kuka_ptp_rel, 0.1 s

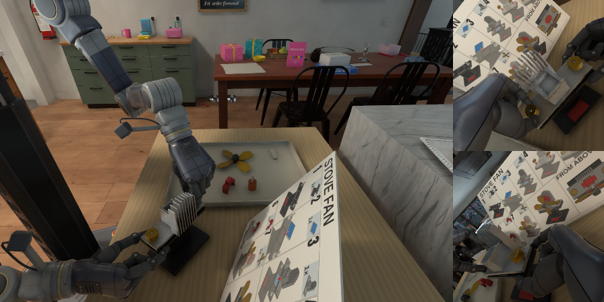R joints 55 15 -65 63 116 -39 -27, 539 -63 84, 15 97 -18, 99 -16 -1, 29, tips 14 18 124, 14 78 125, 6 45 63, -10 43 56, -22 41 51. L joints 13 31 -39 83 18 -70 2, 558 56 113, 0 0 -100, -90 43 0, 7, tips 17 -33 123, 16 -65 125, 7 -45 63, -10 -42 56, -22 -42 51. Torso joints 662. Base. Camera 801 -249 497, -37 74 -56, 90 45 -1

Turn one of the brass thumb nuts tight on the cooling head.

R: GRIP(13.2)
L: PTP_REL {A1 -0.99, A2 -0.39, A3 0.35, A4 0.34, A5 -2.99, A6 -0.26, A7 4.12}
L: GRIP(6.3)
L: SET_thumb({thumb_x -0.2, thumb_y 3.6, thumb_z 1.2})
L: SET_index({index_x -0.2, index_y -2.9, index_z 1.0})
